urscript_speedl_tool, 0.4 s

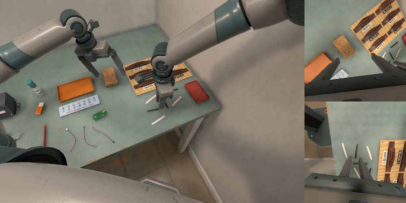R 36 593 379, 0 100 0, -24 0 97, 28. L -197 552 517, 24 97 5, 96 -23 -13, 128. Camera 648, 0 84 55, 100 0 0

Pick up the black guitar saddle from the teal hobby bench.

speedl(in_tool([0.000, -0.001, 0.013, 0.00, 0.00, 0.00]), a=5) # right
rq_move(199) # right
speedl(in_tool([-0.002, -0.002, 0.012, 0.00, 0.00, 0.00]), a=5) # left
rq_move(0) # left
